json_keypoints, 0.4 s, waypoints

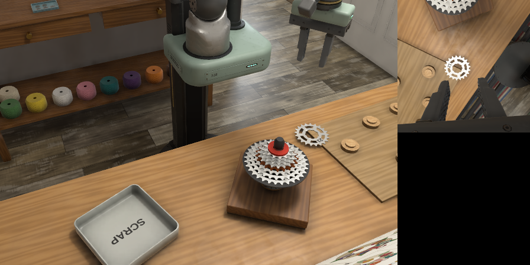R 540 9 264, 0 0 -100, -82 -58 0, 37. Base. Camera 1123 -512 711, -68 30 -66, 41 91 0
{"arm": {"points": [540.3, 8.8, 383.6, 563.0, 25.3, 263.5, 516.6, -7.3, 263.7]}, "base": [0.0, 0.0, 0.000]}

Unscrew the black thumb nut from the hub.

{"arm": {"points": [602.5, -70.7, 352.5, 630.2, -74.6, 232.4, 574.1, -66.0, 232.6]}}
